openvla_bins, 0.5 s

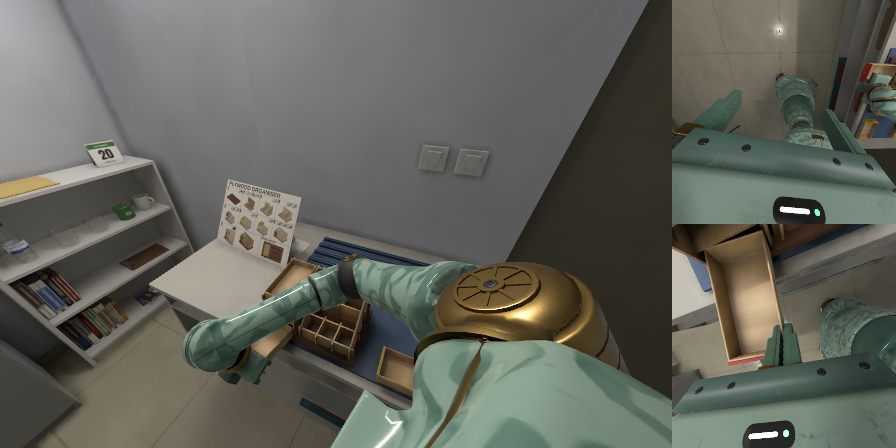R -185 344 544, 14 65 75, 87 28 -41, 2. L -420 188 81, 0 84 54, 62 -42 66, 110. Base. Head -51 33. Camera 662, 0 -84 -54

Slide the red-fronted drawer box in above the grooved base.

125 127 131 130 128 126 0 128 128 128 128 128 128 255 128 128 128 128 128
